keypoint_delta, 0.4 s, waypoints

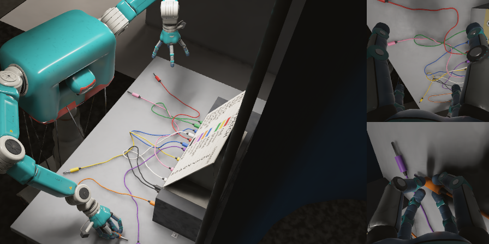R -55 1491 753, 66 70 -28, -17 49 85, 19, tips 0 -14 123, 18 0 124, 0 18 124, -15 0 123. L 103 1216 1462, 12 99 -10, 99 -11 12, 126, tips 0 73 123, 73 0 123, 0 -73 123, -73 0 123. Base. Camera 1513, 10 74 66, 99 -13 0

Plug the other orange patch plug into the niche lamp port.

R500501500497509517504490485t500514490i476500484m500475484r520500486 L500500500500500500500500500t500500500i500500500m500500500r500500500 B500500500
